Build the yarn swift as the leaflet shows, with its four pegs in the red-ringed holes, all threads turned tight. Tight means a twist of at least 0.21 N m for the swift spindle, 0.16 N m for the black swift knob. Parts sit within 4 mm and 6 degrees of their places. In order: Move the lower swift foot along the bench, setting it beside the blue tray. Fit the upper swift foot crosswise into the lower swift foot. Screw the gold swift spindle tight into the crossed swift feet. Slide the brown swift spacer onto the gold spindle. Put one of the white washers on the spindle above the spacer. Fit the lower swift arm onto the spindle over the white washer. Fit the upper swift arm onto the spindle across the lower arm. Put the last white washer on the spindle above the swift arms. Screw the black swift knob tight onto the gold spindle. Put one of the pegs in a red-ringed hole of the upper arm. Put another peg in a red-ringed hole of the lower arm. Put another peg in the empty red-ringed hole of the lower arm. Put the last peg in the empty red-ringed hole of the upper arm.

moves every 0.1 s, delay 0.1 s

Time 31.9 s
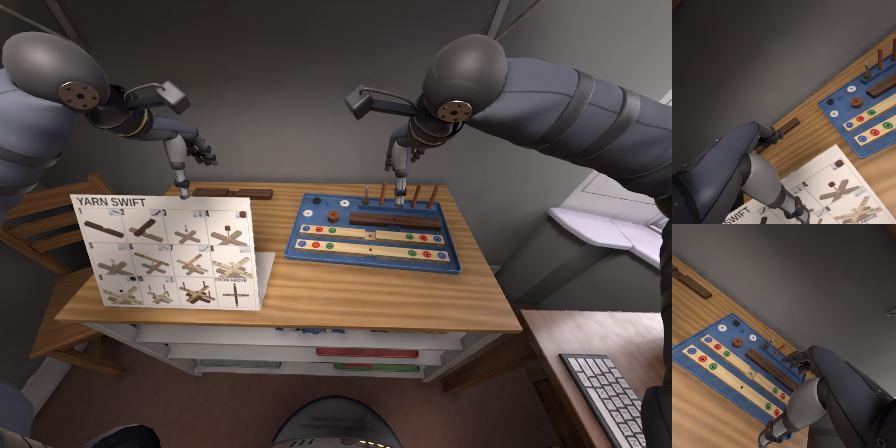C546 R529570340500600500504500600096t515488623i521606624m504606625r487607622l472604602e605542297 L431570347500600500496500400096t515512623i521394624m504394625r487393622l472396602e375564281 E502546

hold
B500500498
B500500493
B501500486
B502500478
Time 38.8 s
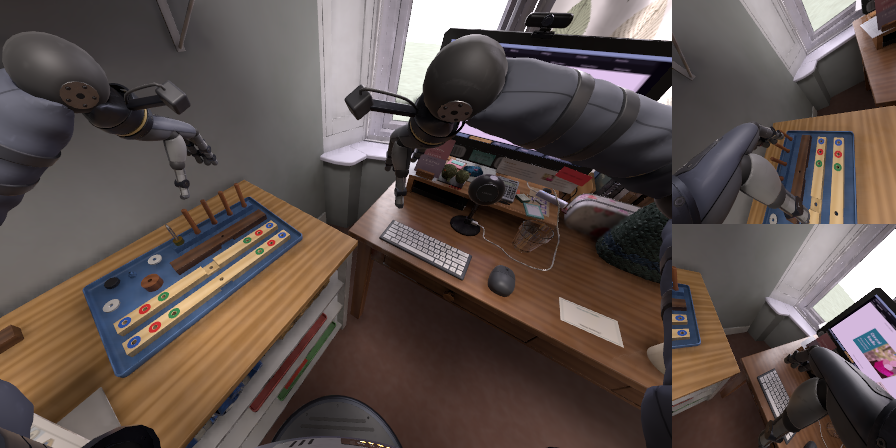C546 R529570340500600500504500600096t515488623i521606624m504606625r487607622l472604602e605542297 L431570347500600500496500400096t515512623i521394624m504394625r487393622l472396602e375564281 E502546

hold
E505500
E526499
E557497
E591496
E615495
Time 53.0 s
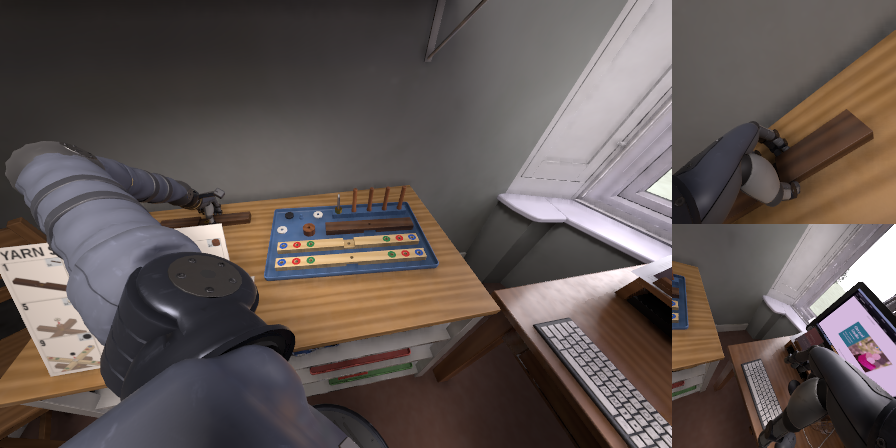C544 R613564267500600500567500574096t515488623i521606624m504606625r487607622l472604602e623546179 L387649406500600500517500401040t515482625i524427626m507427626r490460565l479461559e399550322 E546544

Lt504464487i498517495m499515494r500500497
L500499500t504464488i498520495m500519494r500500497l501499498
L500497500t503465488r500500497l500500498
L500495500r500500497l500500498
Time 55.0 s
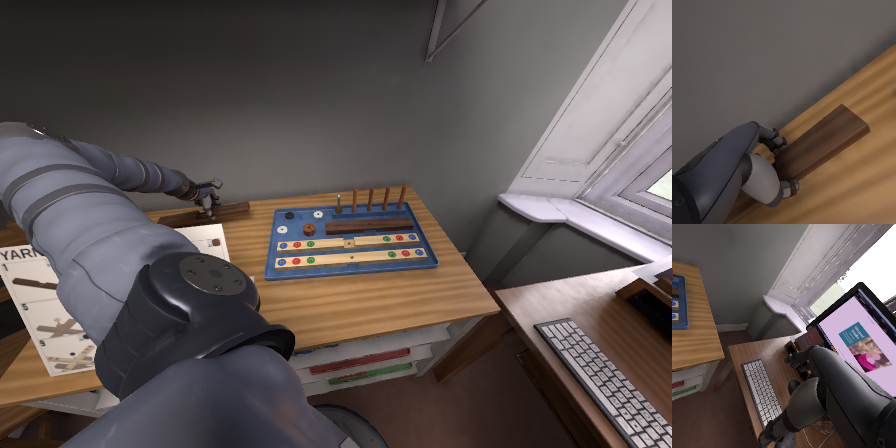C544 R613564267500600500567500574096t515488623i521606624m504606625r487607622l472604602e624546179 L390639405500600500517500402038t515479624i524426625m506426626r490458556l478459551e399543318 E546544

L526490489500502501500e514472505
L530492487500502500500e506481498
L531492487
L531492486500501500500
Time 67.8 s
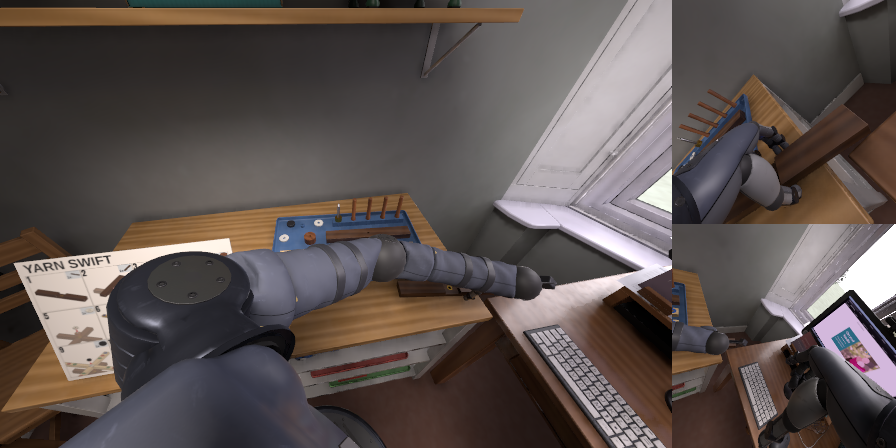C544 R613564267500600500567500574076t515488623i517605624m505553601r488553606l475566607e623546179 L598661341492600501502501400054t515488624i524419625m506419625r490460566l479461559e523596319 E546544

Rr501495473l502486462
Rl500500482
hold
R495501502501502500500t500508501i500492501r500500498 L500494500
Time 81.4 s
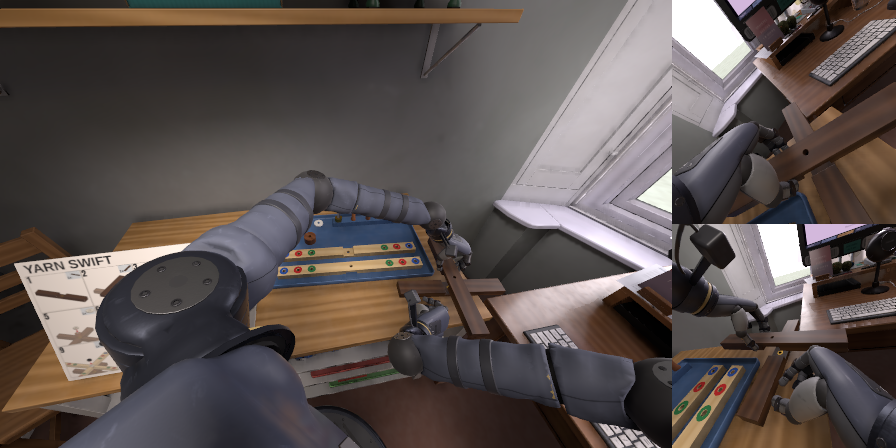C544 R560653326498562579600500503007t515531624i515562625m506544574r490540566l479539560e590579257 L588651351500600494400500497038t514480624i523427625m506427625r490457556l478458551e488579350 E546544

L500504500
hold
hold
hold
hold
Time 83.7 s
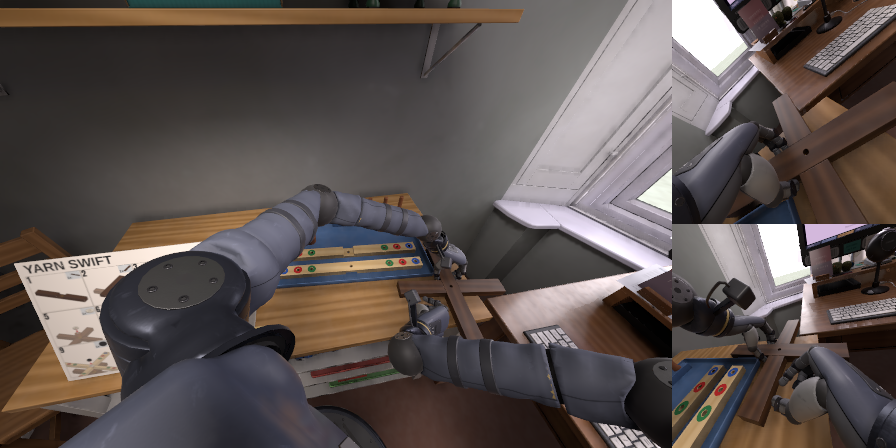C544 R560653326498562579600500503007t515531624i515562625m506544574r490540566l479539560e590579257 L589661350501600493400501496038t515480624i524427625m507427625r490457556l478458551e490586347 E546544

hold
L500500500t502473493i499514497m499514496
Lt501491499i500505500m500505499
Lt500501500i500499500m500499500
Lt500502500i500498500m500498500
Lt500502500i500497500m500497500
Lt500503500i500496500m500496500
Lt500507500i500493500m500493500r500502503l501502502
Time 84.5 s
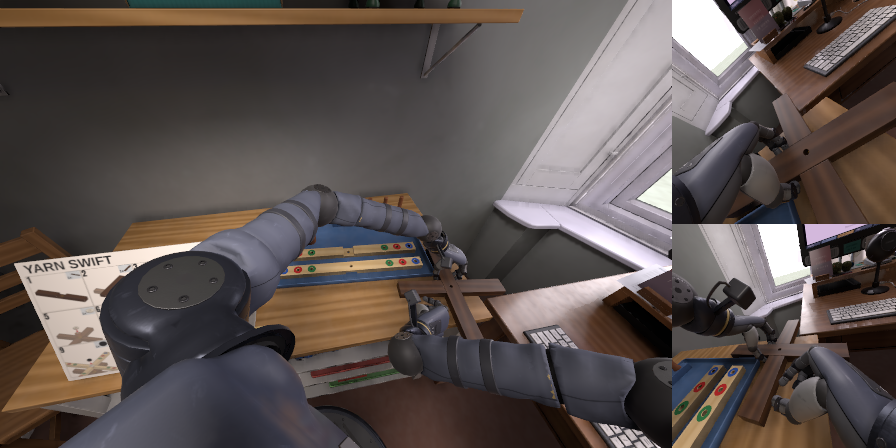C544 R560653326498562579600500503007t515531624i515562625m506544574r490540566l479539560e590579257 L589661350501600493400501496043t515483625i524424626m506424625r490457556l478458551e490586347 E546544

Lt500505500i500496500m500496500r500503504l500501503
Lr500502507l501502506
Lt500500499l500501503
Lt500499500r500500504l501502503
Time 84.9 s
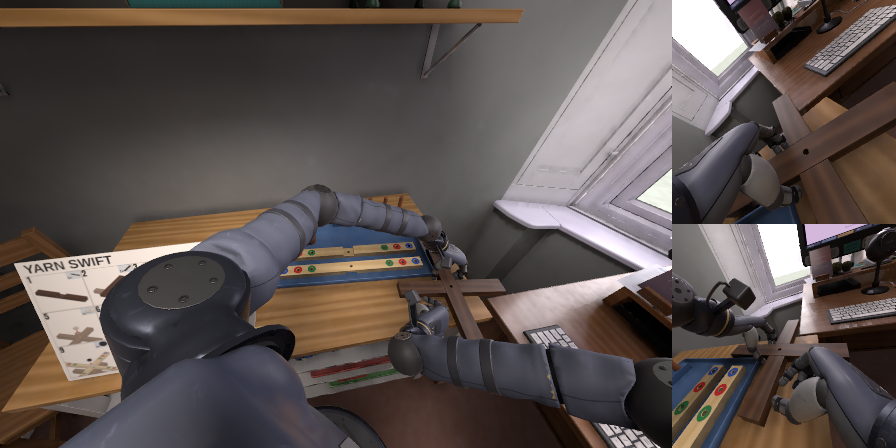C544 R560653326498562579600500503007t515531624i515562625m506544574r490540566l479539560e590579257 L589661350501600493400501496054t515488625i524419626m507419625r490460561l478459554e490586347 E546544

Ll500501503
Lr500500502
hold
Ll500500501
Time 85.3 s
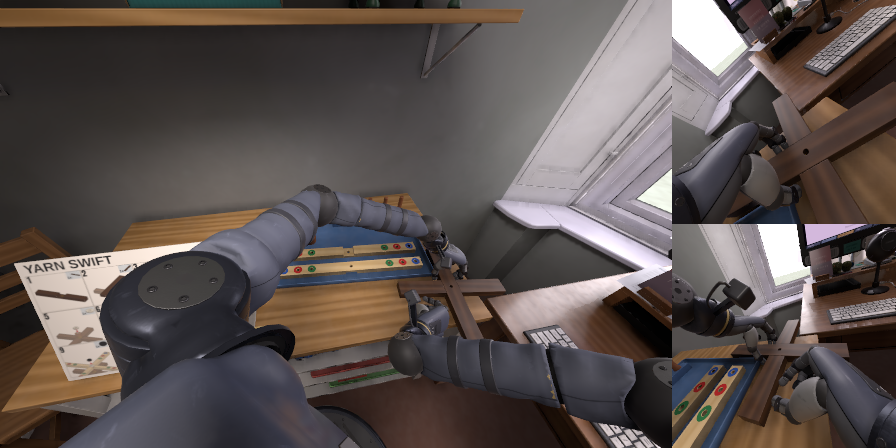C544 R560653326498562579600500503007t515531624i515562625m506544574r490540566l479539560e590579257 L589661350501600493400501496053t515487625i524419626m507419625r490460565l479461559e490586347 E546544

R500500501 L500498500t500496500i500504500m500504500
R499501507 L499489500t500495500i500505500m500505500
R499501513e497505501 L498479501501500500500i500505500m500505500
R499501517e496507501 L490470507501498500500t500496500i500504500m500504500e486479510
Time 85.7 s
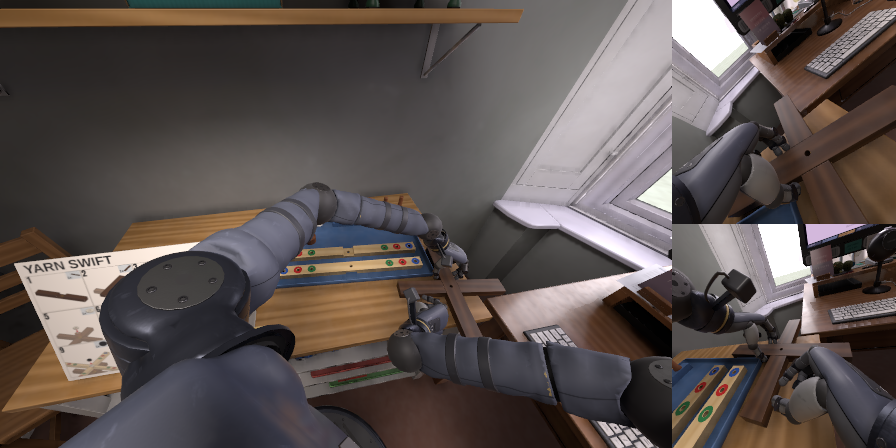C544 R559653328498562579600500503007t515531624i515562625m506544574r490540566l479539560e589579257 L589658351502600493400501496046t515484625i524423626m506423625r490460566l478461559e489585348 E546544

R500501518e495505502 L480465514500496500500t500494499i499504499m500503499
R499503516e493505503 L471465522500495500500t500498500i500502500m500502500
R499505513 L465469526500494500500t500494499i500504499m500503499
R499507508 L462473528501493500500t500501500i500499500m500500501
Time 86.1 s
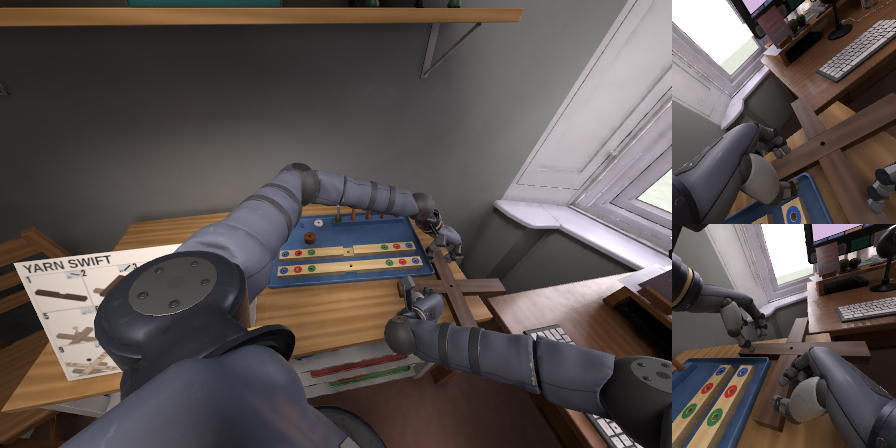C544 R560654335498562579600500503007t515531624i515562625m506544574r490540566l479539560e587582258 L579644358502600494401502490038t515479624i524427625m506427625r490460566l478461559e480576353 E546544

R500508503 L460477528501492501500i500499500
R500509501 L460479529501492501500
R500508500e496502502 L460481530500493501500e464487500
R500511500e495502502 L459483532500493501500e465487499
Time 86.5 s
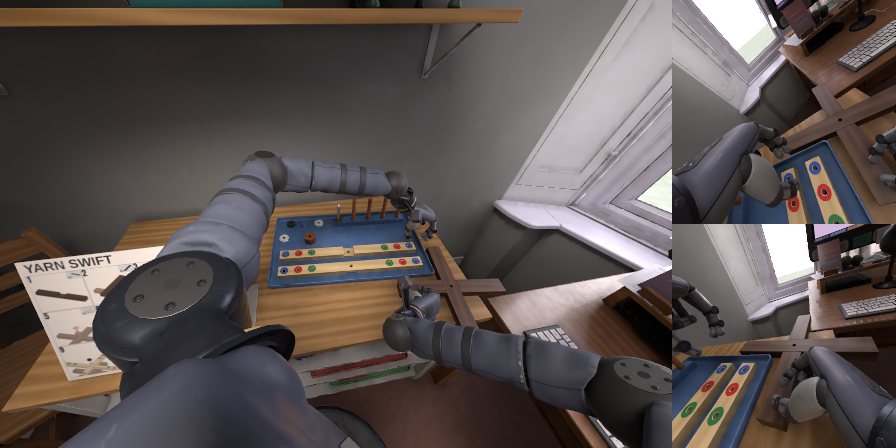C544 R560657337498561579600499502006t517531624i516562625m506544574r490540566l479539560e585584259 L562634371502600496402501478038t515480624i524427625m506426626r490460566l478461559e462570355 E546544

R500513500e495504502 L459486533501492501500
Rt496500500i499502501 L459489533501492501500
Rt495500500i498503501 L459490534500492501500
Rt494500500 L458492535500491501500
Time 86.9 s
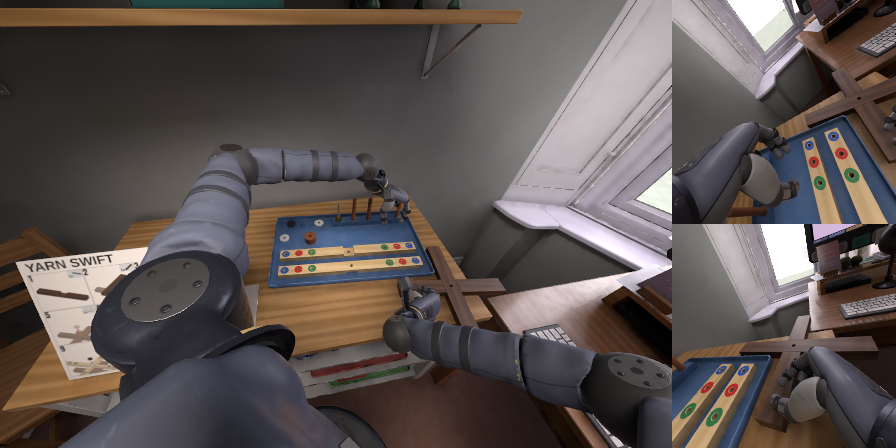C544 R560657338499560580600498502006t519531624i517560625m506544574r490540566l479539560e584583261 L544627384502600498406501467038t515480624i524427625m506426626r490460566l478461559e448566354 E546544

Rt493500500i497504502 L458495535501492501500
L458497534501492501500
Rt492499500i497505502 L458499535500492501500e479496492
Rt492500499i497506501 L458502535500492501500e484495494
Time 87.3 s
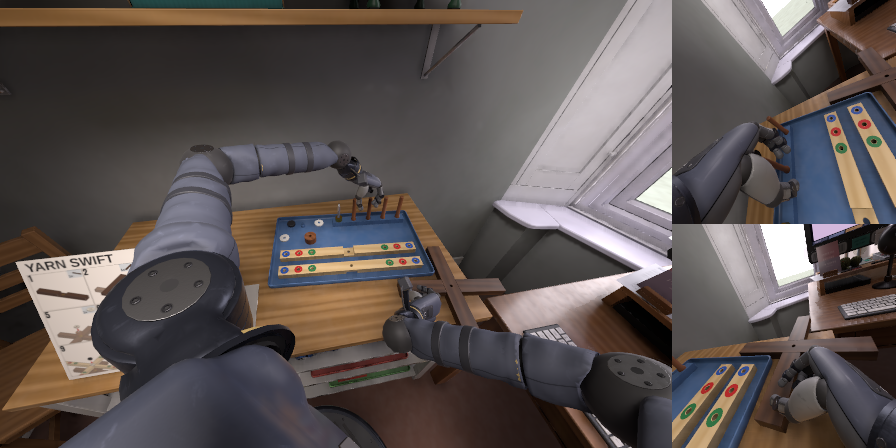C544 R560657338499560580600498502006t518531625i516560625m506544574r490540566l479539560e584583261 L525624399501600499411501455038t515480624i524427625m506426626r490460566l478461559e436565351 E546544

Rt492500499i497507501 L459505535501491501500
Rt491500499i496507501 L462511531501492501500
Ri496507501 L468515527500494501500
Rt490499499i496508501 L479518519500496501500
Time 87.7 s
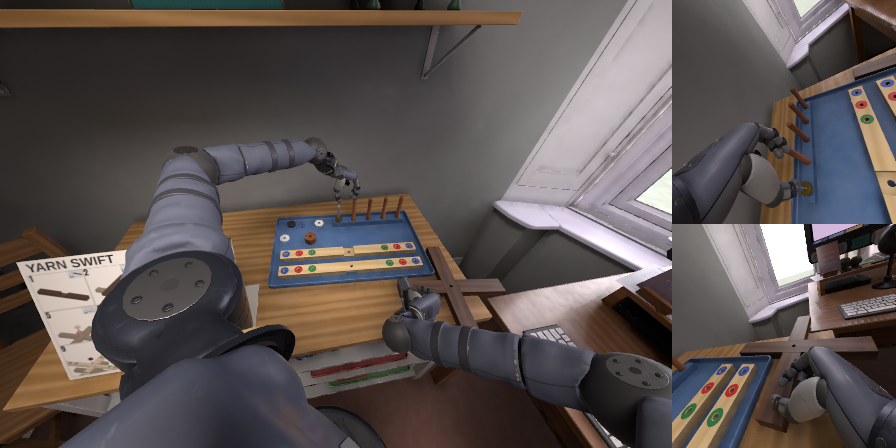C544 R560657338499560580600498502006t517531624i516561625m506544574r490540566l479539560e584584261 L508627412501600500416501445038t515480624i524427625m506426626r490460566l478461559e430564348 E546544

L490518511
L497512505500499500500
Rt490499500 L500505503
Rt493499500i498505501
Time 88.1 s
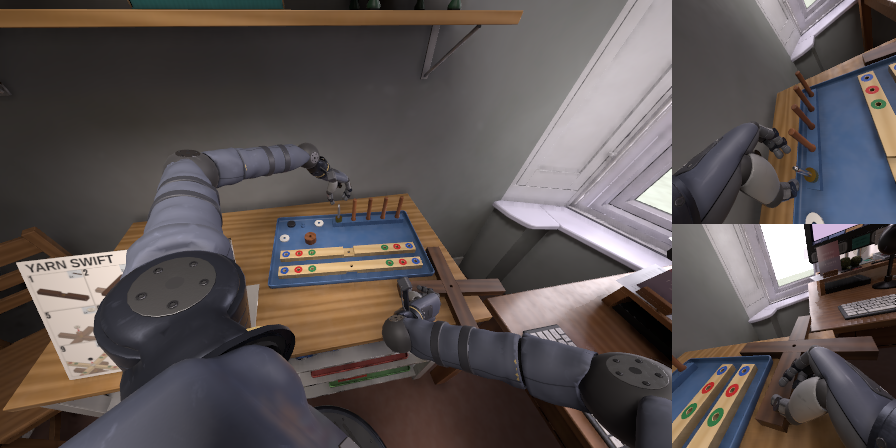C544 R560657338499560580600498502006t517532624i515561625m506544574r490540566l479539560e584584261 L503632415500600500418500443038t515480624i524427625m506426626r490460566l478461559e429566348 E546544

Rt497503499i500498499m500500499r500500499l500500499
Rt499506498i501494498m500500497r500500497l501500497 L502502502
hold
Rt498509498i500491498m500500497r500500497l501501497
Rt498511497i501489497m500500497r500500497l501501497
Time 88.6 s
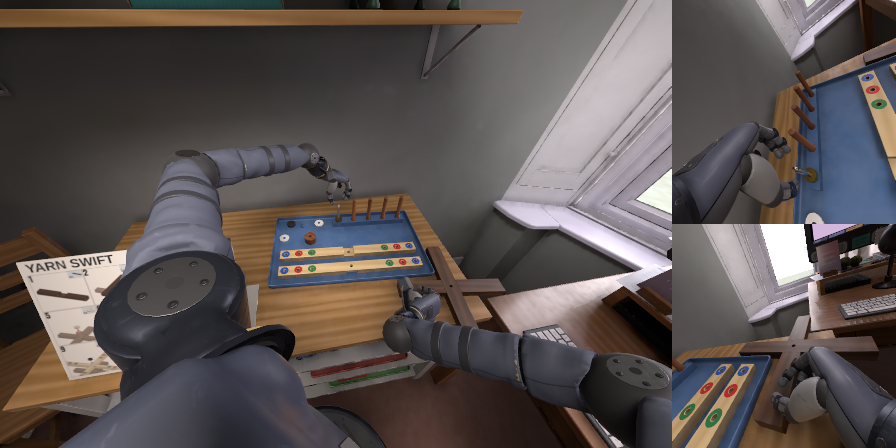C544 R561657338499560580600498502001t518535623i517559624m506544572r490540564l479539557e584584260 L503632415500600500418500443038t515480624i524427625m506426626r490460566l478461559e429566348 E546544

Rm500500497r500500497
Rt498503499i500494498m500500497r500500497l500500498
Rt497498501i499499500m500500497r500500497l500500498 L500502502
Rt497496502i498501501m500500497l500500498 L500503503
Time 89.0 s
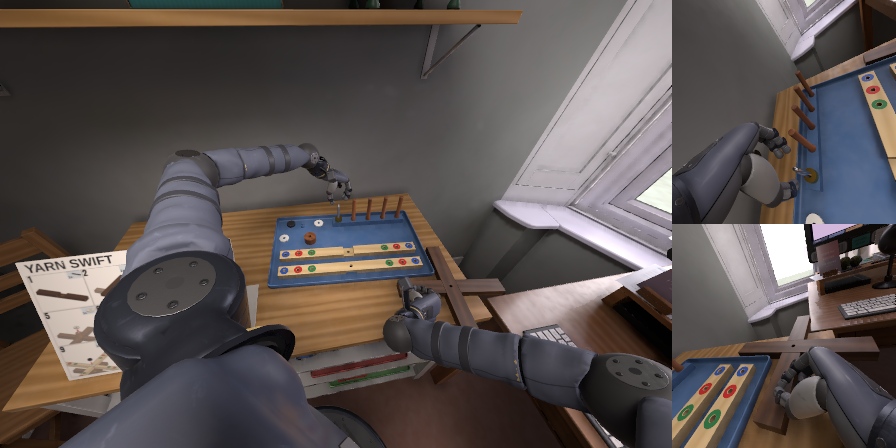C544 R561658338500560580600498502000t518542621i518554623m506544568r490540560l479540554e584584260 L503632415500600500418500443038t515480624i524427625m506426626r490460566l478461559e429566348 E546544

Rt497494502i498503501m500500497r500501498l500501499
Rt497493502i498504502m500500499r499502500l500501500
Rt497493502i498505502m500500501r500501501l500500502
Rt497493502m500500503r500500503
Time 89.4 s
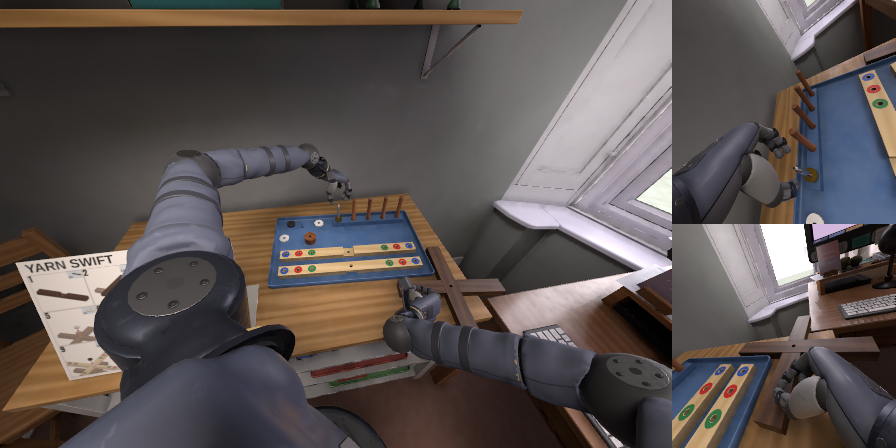C544 R561657338499560580600498502000t518541622i517555623m506544565r490541558l479541552e584584260 L503633416500600500418500443038t515480624i524427625m506426626r490460566l478461559e429566348 E546544

Rt497493502i498506502m500500504r500499503l500499503 L501507501
Rm500500504r500500503 L501516501
Rm500500503r500500503l501499503 L501527502
Rm500500503 L501535502
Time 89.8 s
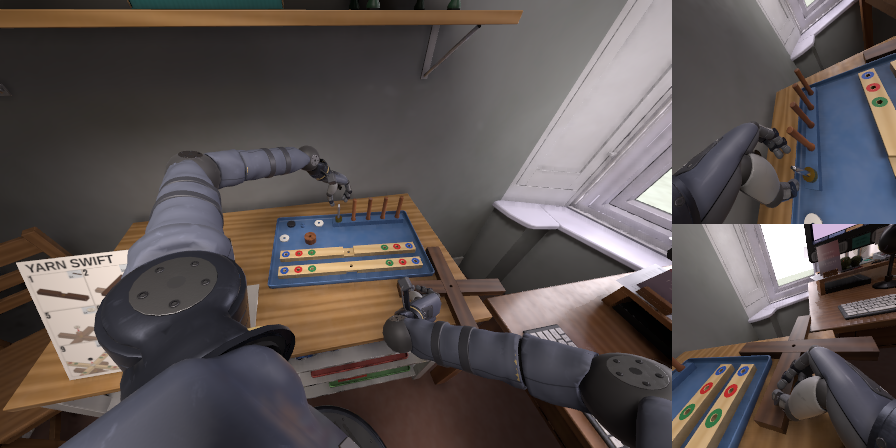C544 R561657338499560580600498502000t518538623i517555624m506544569r490541562l478540556e584584260 L503635416500600500418500443038t515480624i524427625m506426626r490460566l478461559e430567348 E546544

Rt497494501 L501537501
Rr500500501l500500501 L501534502
Ri498506502 L501528502
Rm500500501 L501520501
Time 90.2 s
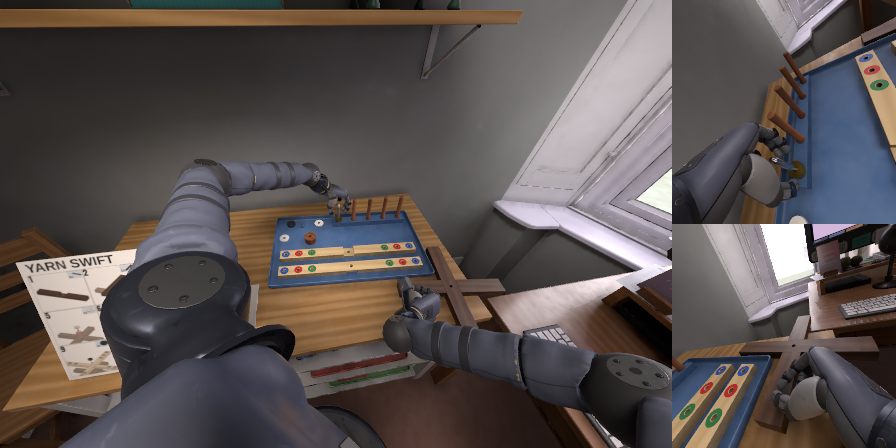C544 R560657338499560580600498502000t519536623i517556624m506544572r490541564l479539558e584584260 L503650416500600500418500443038t515480624i524427625m506426626r490460566l478461559e434572349 E546544

L501512501e504502502
Le502498501
hold
hold
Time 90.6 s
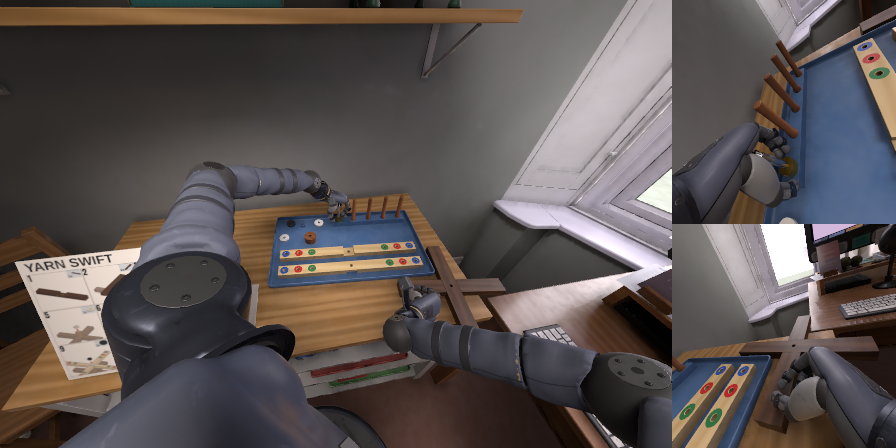C544 R560657338499560580600498502000t519536623i517556624m506544573r490541564l479539558e584583260 L503655415500600500418500443038t515480624i524427625m506426626r490460566l478461559e436573350 E546544

Rr500500501
Lt500496500i500503500m500505499
Lt500488500i500511500m500513499
Li500511500
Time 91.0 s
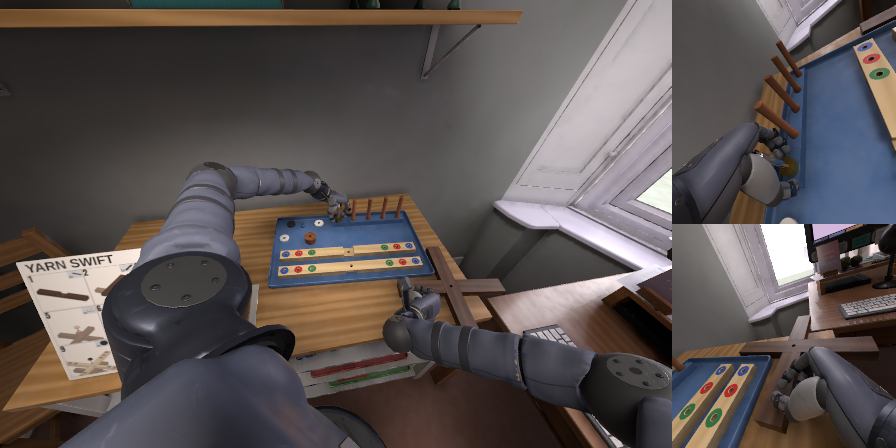C544 R560657338499560580600498502000t519536623i517556624m506544573r490541565l479539558e584584260 L503655415500600500418500443034t515478624i524428625m506429625r490460566l478461559e436573350 E546544

Lt500498500i500501500m500501500
L500502502t501489497i499502499m499504498r500500499l501499499
Lt502478492i498508497m499509495r500500497l501500497
Lt503472489i498513496m499514494l501500497
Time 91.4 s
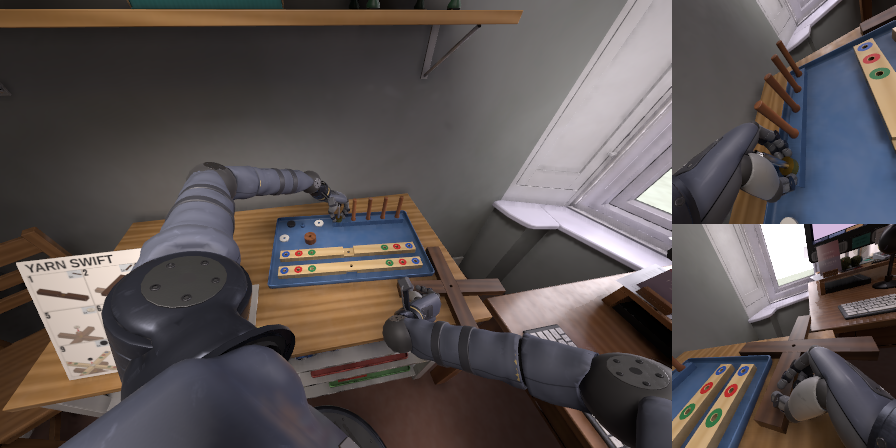C544 R560657338499560580600498502000t519536623i517556624m506544573r490541565l479539558e584584260 L503655416500600500418500443022t515471624i523434625m506434625r490460565l479461559e436573350 E546544

Lt502475490r500500497l501500497
L501501501t502475490i498515495m500515494r500500497l501500498
L501498501t501482494i499512497m500511496l500500498
L501494502t501484495i499511497r500500497l500500498
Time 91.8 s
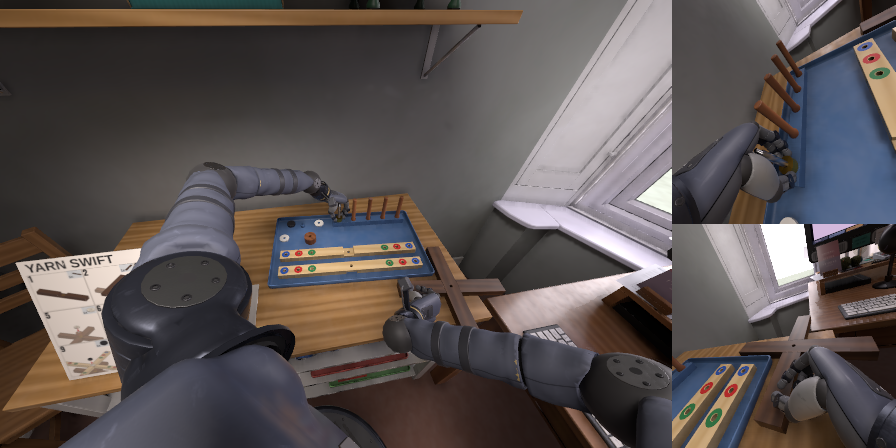C544 R560657338499560580600498502000t519536623i517556624m506544573r490541565l479539558e584584260 L503655415500600500418500443020t516469623i523434625m506435625r491460561l480461555e436573350 E546544

L501489502i499510497l500500498
L501487501t501482494r499499497l500499498
L500488501t501480493
L501490502t501477492i498511496m500512495l500499499
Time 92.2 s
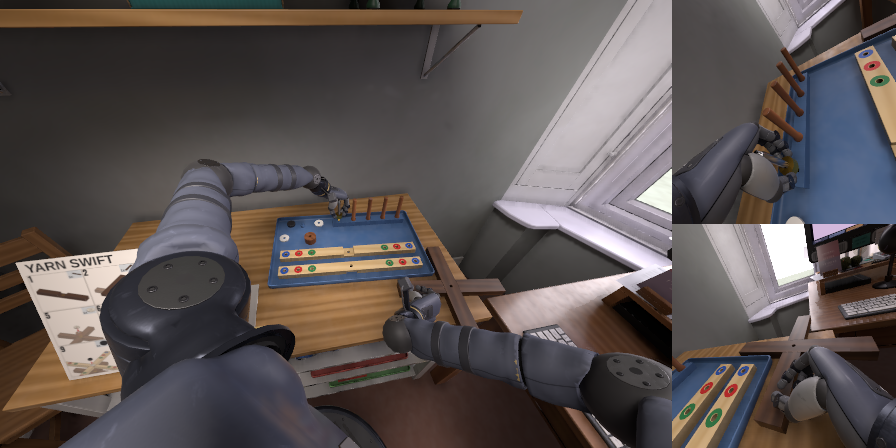C544 R560657338499560580600498502000t519536623i517556624m506544573r490541565l479539558e584584260 L503650415500600500418500443020t515470624i524435625m506436625r490459558l479460553e434571349 E546544

L501495502t501475491i498513496m500513495r500499499l500499499
Lt502474490m500514494r500499499
Lr500499499l500499499
Li498513496r500499499
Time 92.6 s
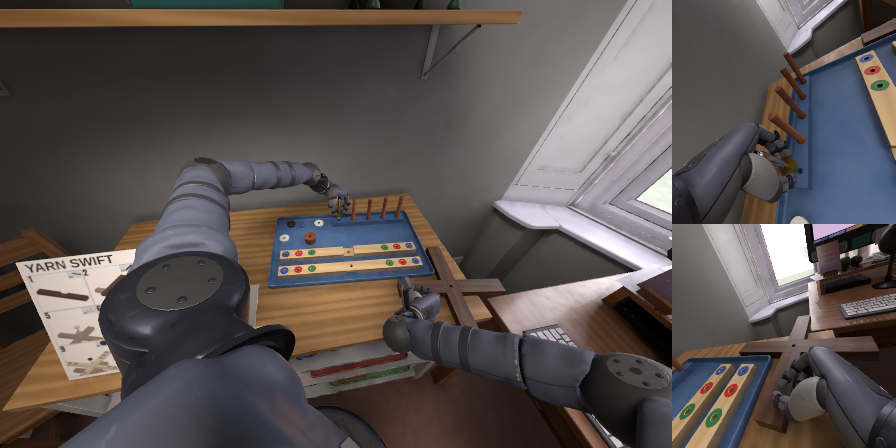C544 R560657338499560580600498502000t519536623i517556624m506544573r490541565l479539558e584584260 L503647416500600500418500443020t515470624i524435625m506435625r490458557l478459552e433570349 E546544

L500501501
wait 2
L501501502
L501499502
L501491501
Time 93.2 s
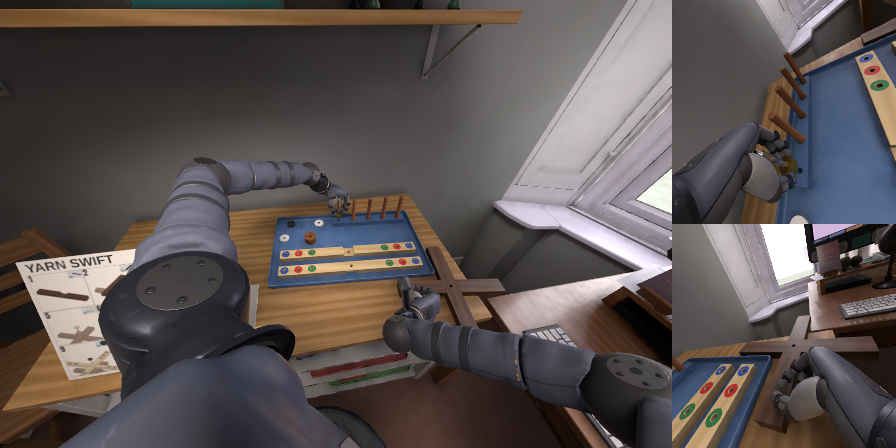C544 R560657338499560580600498502000t519536623i517556624m506544573r490541565l479539558e584584260 L503647416500600500418500443020t515470624i524435625m506435625r490458556l478458551e433570349 E546544

L501481501
L502468500500499500500
L504458498
L506452495500497500500
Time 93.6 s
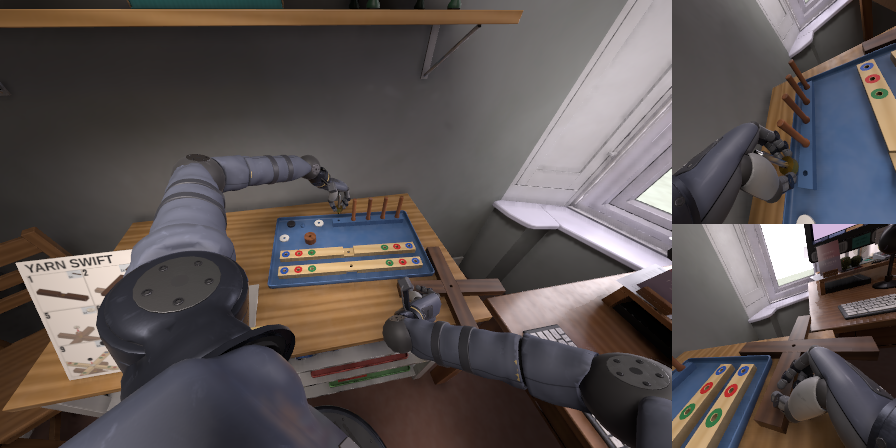C544 R560657338499560580600498502000t519536623i517556624m506544573r490541565l479539558e584584260 L504639415500600500418500442020t515470624i524435625m506435625r490458556l478458551e431568348 E546544

L511454490499495500500
L520469481499491500500
L528489472499487501500
L534506468500485500500e508497505
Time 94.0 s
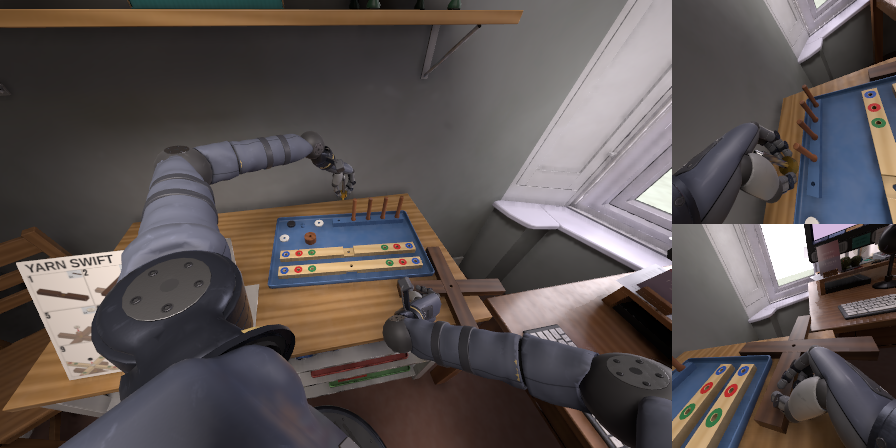C544 R561657338499560580600498502000t518536623i517556624m506544573r490541565l479539558e584584260 L508621410501600500423501436020t515470624i524435625m506435625r490458556l478458551e427563347 E546544

L536516467500485500500
L538518468499486500500
L540517468499487500500
L541515469500487499500
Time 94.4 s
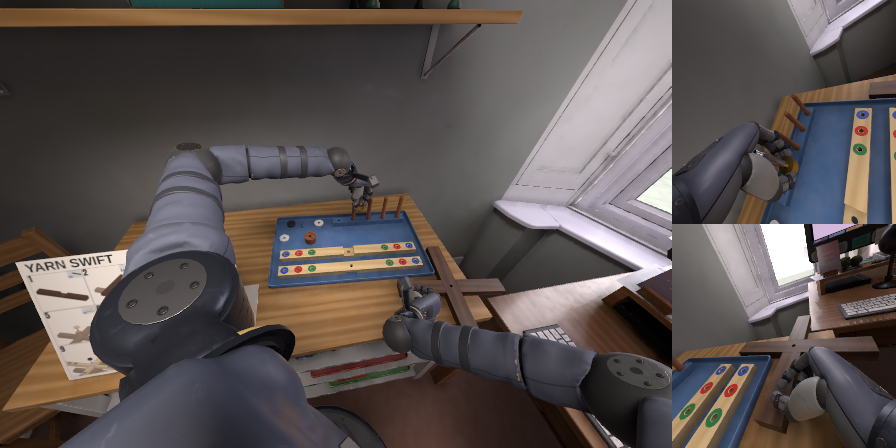C544 R560657338499560580600498502000t518536623i517556624m506544573r490541565l479539558e584583260 L523625395500600500439500421020t515470624i524435625m506435625r490458556l478458551e433563349 E546544

L541514470500487499500e540506512
L542513470499488500500
L542512470499488500500
L542513470500487500500
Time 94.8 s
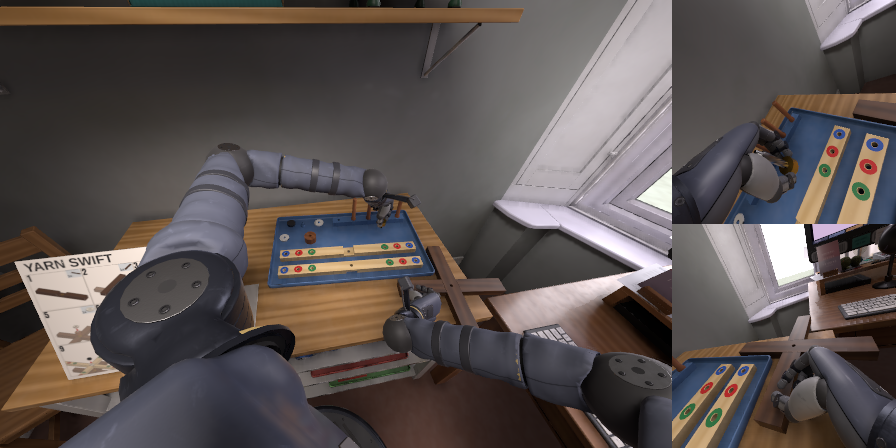C544 R560657338499560580600498502000t519536623i517556624m506544573r490541565l479539558e584583260 L540630381501600500454501411020t515470624i524435625m506435625r490458556l478458551e449566354 E546544

L542513470500486500500
L542512469500485500500e558512497
L541512469500485500500e557510493
L540512469500484500500e558511488
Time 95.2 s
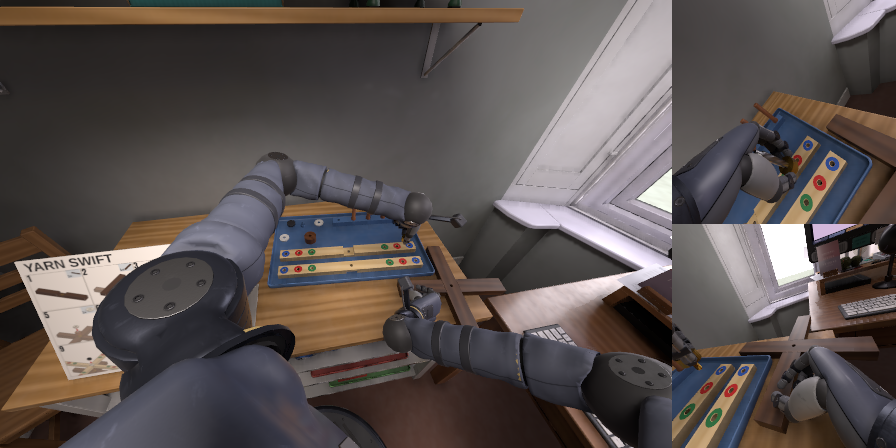C544 R560657338499560580600498502000t518536623i517556624m506544573r490541565l479539558e584583260 L558635367501600501473501404020t515470624i524435625m506435625r490458556l478458551e472571355 E546544

L540512468500483500500e559514482
L540512468500483500500e558514477
L539513469500483500500e556514472
L536515471500484500500e550514469
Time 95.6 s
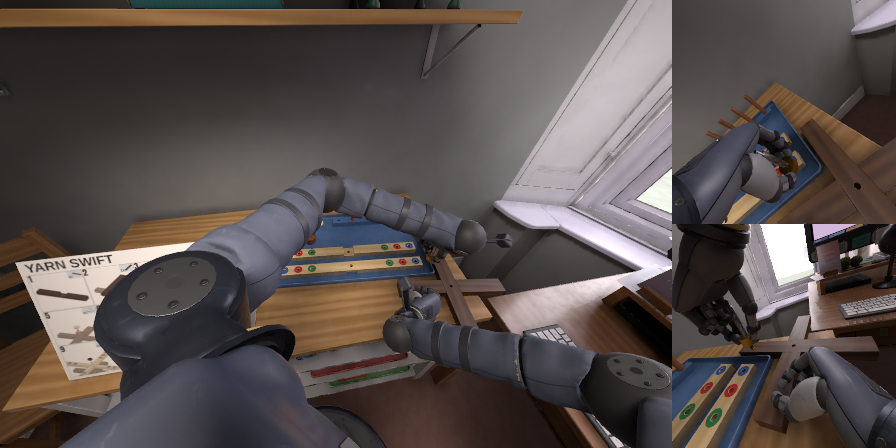C544 R560657338499560580600498502000t519535623i517556624m506544573r490541565l479539558e584583260 L575640353501600501498501400020t515470624i524435625m506435625r490458556l478458551e497577348 E546544

L531516475500487499500e543513469
L521516483500491500500
L513514492500495500500
L506509498
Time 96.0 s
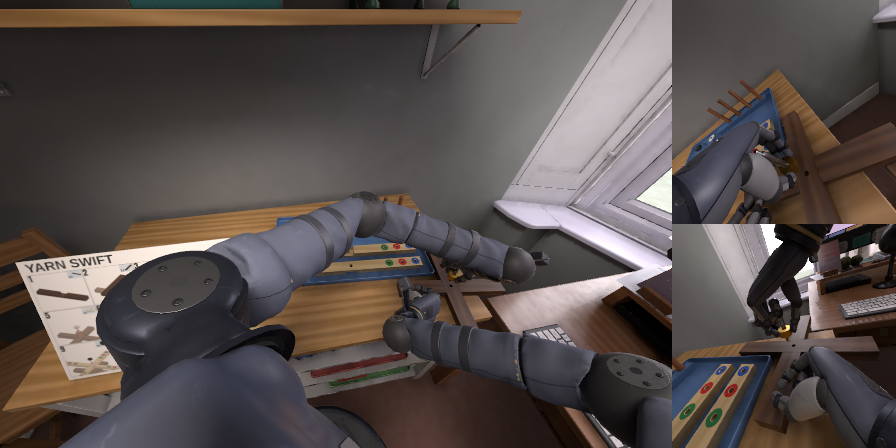C544 R560657338499560580600499502000t519535623i517556624m506544573r490541565l479539558e584584261 L588646342501600501518501402020t515470624i524435625m506435625r490458556l478458551e515583335 E546544

L502504501500499499500
hold
hold
hold
